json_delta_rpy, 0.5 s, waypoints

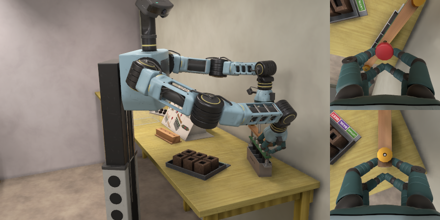R 547 -70 148, -10 56 -82, 98 17 0, 21, tips 19 -18 130, 19 19 130, -19 5 125, -19 -5 125. L 536 62 232, 0 0 -100, 71 71 0, 30, tips 18 22 130, 19 -24 131, -19 -5 125, -19 5 125. Base. Camera 349 -1328 622, -17 96 -24, 99 17 -4

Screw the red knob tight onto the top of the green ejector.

{"right": {"position": {"x": 0.2, "y": 0.1, "z": 0.2}, "rotation": {"roll": 0.0, "pitch": -0.1, "yaw": -0.2}, "grip": 0.06, "thumb": {"thumb_x": -0.7, "thumb_y": 30.4, "thumb_z": -15.2}, "index": {"index_x": -1.0, "index_y": -45.7, "index_z": -36.8}, "middle": {"middle_x": 0.0, "middle_y": -28.7, "middle_z": -23.3}, "ring": {"ring_x": 0.0, "ring_y": 28.6, "ring_z": -23.1}}, "left": {"position": {"x": -11.6, "y": -6.0, "z": 0.3}, "rotation": {"roll": -0.1, "pitch": 0.1, "yaw": -37.3}, "grip": 0.14, "thumb": {"thumb_x": 0.0, "thumb_y": -31.6, "thumb_z": -16.8}, "index": {"index_x": 0.0, "index_y": 46.9, "index_z": -30.0}, "middle": {"middle_x": 0.0, "middle_y": 23.8, "middle_z": -17.9}, "ring": {"ring_x": 0.0, "ring_y": -24.2, "ring_z": -17.8}}}
